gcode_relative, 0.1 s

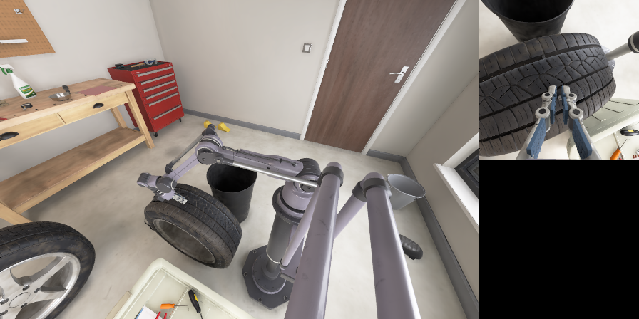R 529 74 688, -26 -37 -89, -93 36 12, 8. Camera 37 403 1396, 33 -69 -64, -90 -43 0

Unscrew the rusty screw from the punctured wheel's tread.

G91 G1 X0.8 Y0.4 Z-0.5 A0.0 B0.0 C0.0 S9.0
